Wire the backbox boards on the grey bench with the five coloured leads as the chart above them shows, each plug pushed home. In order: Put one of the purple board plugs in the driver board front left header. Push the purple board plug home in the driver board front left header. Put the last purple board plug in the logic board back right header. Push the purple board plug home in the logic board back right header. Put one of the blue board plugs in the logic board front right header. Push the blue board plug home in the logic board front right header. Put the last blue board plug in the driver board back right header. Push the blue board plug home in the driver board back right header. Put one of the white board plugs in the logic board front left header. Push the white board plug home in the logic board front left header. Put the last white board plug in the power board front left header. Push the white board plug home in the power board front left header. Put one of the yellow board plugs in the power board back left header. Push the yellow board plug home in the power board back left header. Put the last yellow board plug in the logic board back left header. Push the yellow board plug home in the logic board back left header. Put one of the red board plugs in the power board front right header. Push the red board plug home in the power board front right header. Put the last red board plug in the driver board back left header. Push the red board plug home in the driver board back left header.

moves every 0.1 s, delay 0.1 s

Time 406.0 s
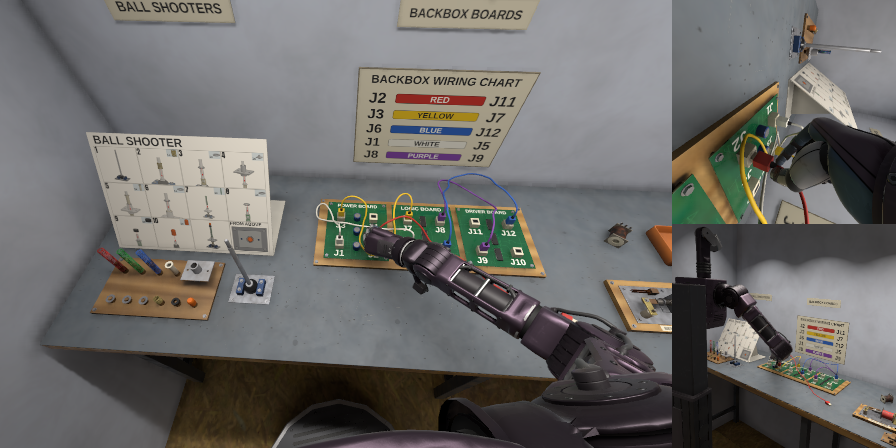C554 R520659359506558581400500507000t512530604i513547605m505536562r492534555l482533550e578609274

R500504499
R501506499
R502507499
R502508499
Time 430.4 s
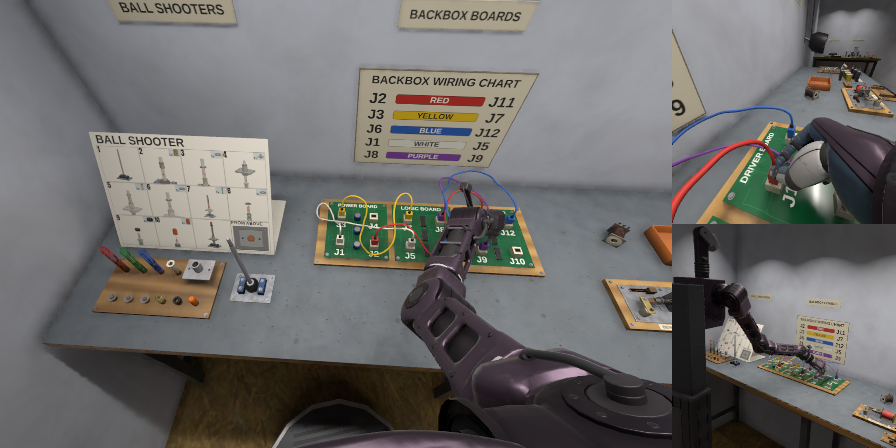C553 R592662378508577564599499490000t515531604i515543604m506537557r492535551l482534546e532615296

R495516502t499508498i500496499m500500498r500501498
Rt499509497i500495499r500500499
Rt499510496i500493498
R495513502t499511496i500492497
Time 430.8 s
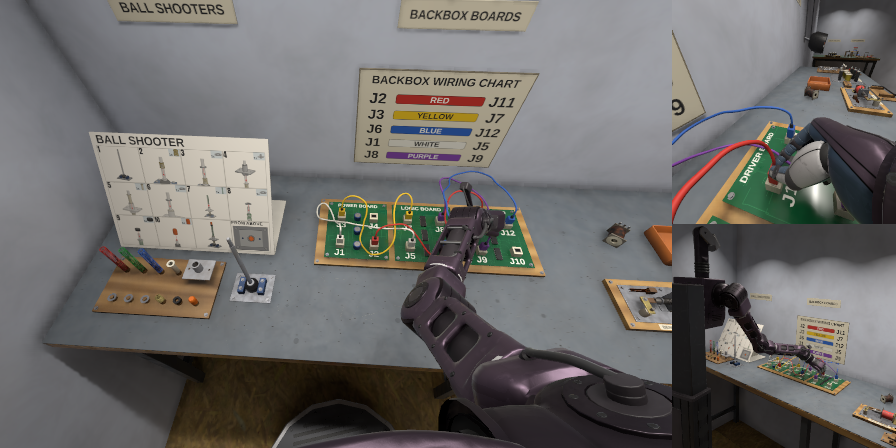C553 R592662378508577563599499489000t515531604i515543604m506537555r492535549l482534545e533615296

R496507502t500513496i501492497
R497502502t500514495i501490496l500501499
R498499502i502490496m500500499r500501499
R499498502t500511496i501493497m500501498r500501498l500501499
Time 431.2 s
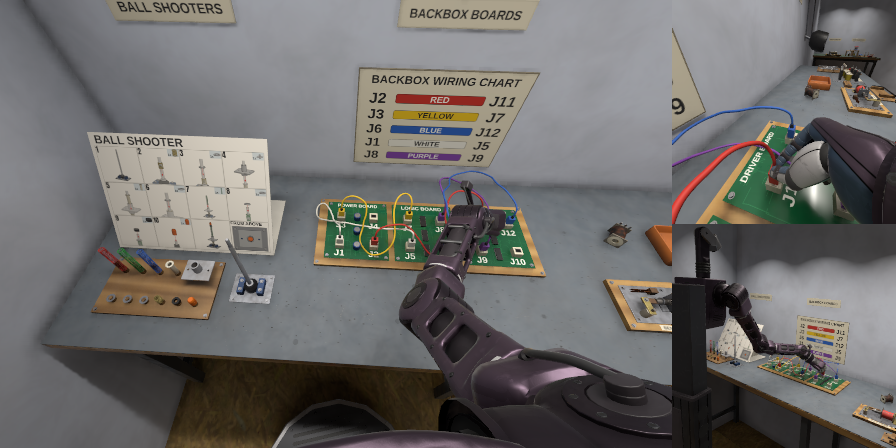C554 R592661376506578562599500490000t514531604i514543604m506537555r492535549l482535544e531615294

R499498501t500508497i501495498l500500499
Rt500506498i501497499
Rt500504499i500498500m500499501r500500501l501500500
Rt500503499i500499500m500499502r500499502l501499502
Rm500499502l500500501
R498499501t500500499i500502500m500500502r500499502l501499502
R498497499t500493500i499509500m500500502r500498503l501498502
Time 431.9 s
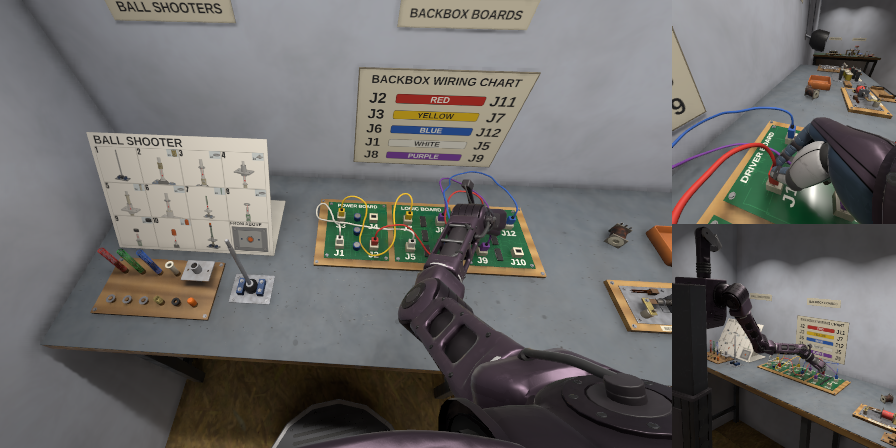C554 R592661376506579562599500490000t513531604i514545605m506537555r492535549l482534545e531615294

R498494492t500489501i499513501m500500506r500499505l501498503
R498490484t500489501i499512501l500500504
R498482478m500500504e492512480
R498474477i500503500r500500502l500500503e498515476
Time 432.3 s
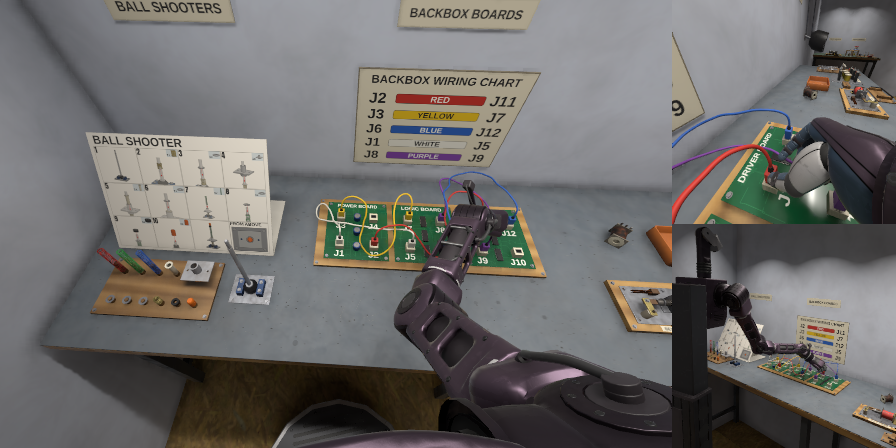C554 R591659373506578562599500490012t513522605i513557606m506537560r492534554l483532548e528616291

R497464477e503515475
R497458476e509514475
R497461469l500500499e514514469
R496470460l500500499e511514464
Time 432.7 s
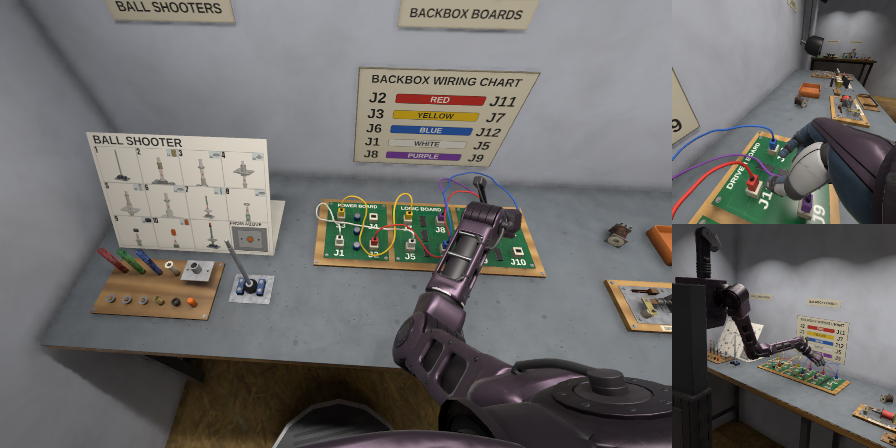C554 R590646364506578562599500490016t513519605i513560606m506537562r492534556l482532551e529622282

R496481453e503514461
R496489448e506513454
R497493447e508511450
R497494447e514508446
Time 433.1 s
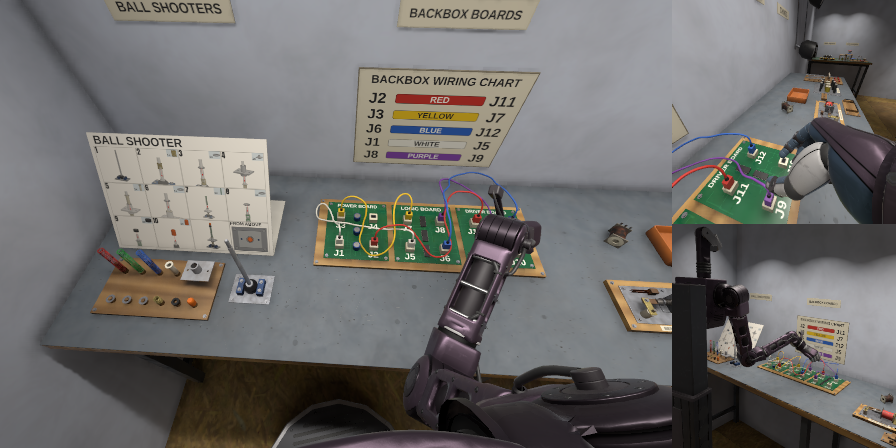C554 R589637347506578562599500490016t513519605i513560606m506537562r492534556l482532550e531628266

R497495448e511504447
R498496452e515500447
R498496460e512497455
R498497470e507497467
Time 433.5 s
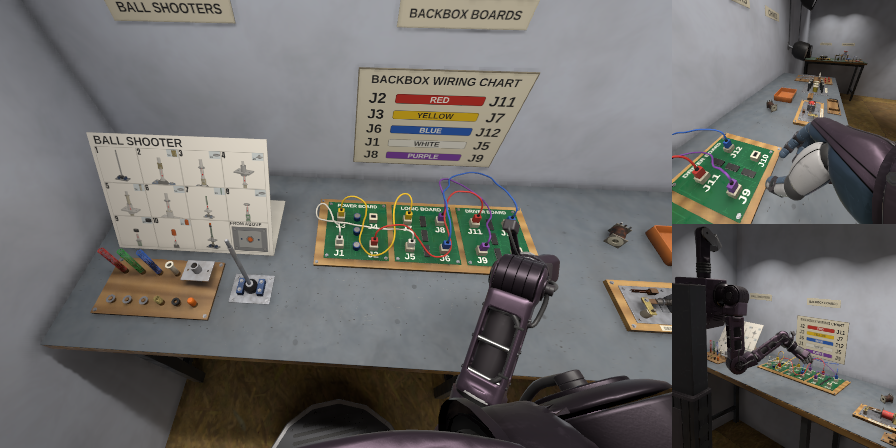C554 R587635325506578562599500490016t513519605i513560606m506537562r492534556l482532550e537629241

R498499484
hold
hold
hold
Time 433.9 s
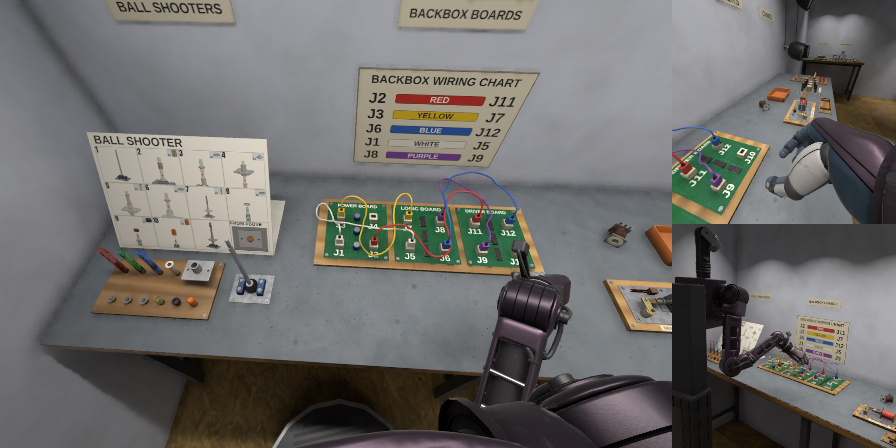C554 R587634319506578562599500490016t513519605i513560606m506537562r492534556l482532550e537629237

hold
hold
R499499500
hold
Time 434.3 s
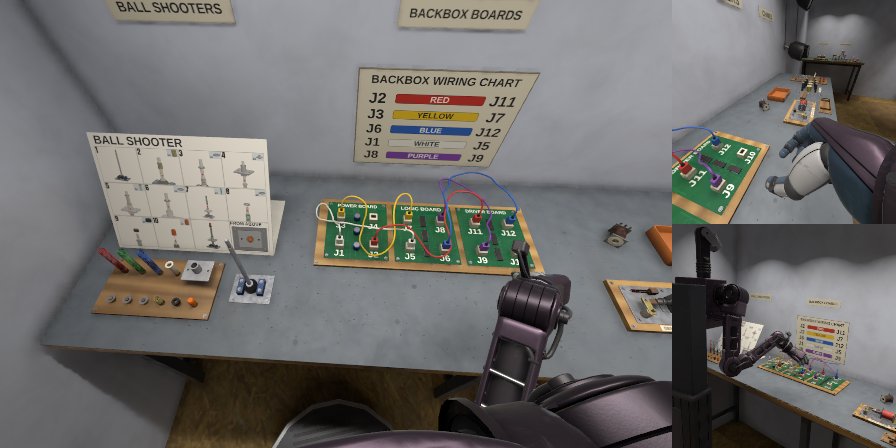C554 R587635319506578562599500490016t513519605i513560606m506537562r492534556l482532550e537629237

hold
hold
hold
hold
